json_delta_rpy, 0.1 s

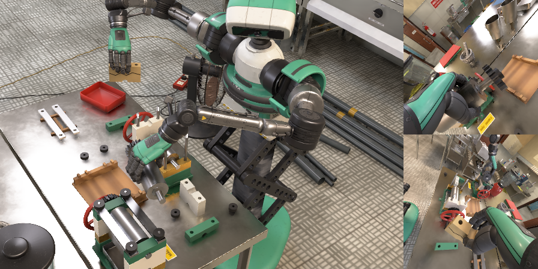R 428 -265 259, -1 1 -100, 43 90 1, 22, tips 16 28 124, 21 66 125, 4 65 125, -12 63 121, -28 62 109. L 635 206 235, -1 0 -100, -95 30 1, 40, tips 18 -18 124, 21 -74 125, 4 -72 126, -13 -74 122, -28 -77 109. Base. Camera 1174 1072 1183, -50 -60 -62, -80 60 7

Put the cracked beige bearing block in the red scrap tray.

{"right": {"position": {"x": -0.8, "y": -18.7, "z": -13.4}, "rotation": {"roll": -0.1, "pitch": 0.0, "yaw": -2.1}, "grip": 0.08}, "left": {"grip": 0.26}}
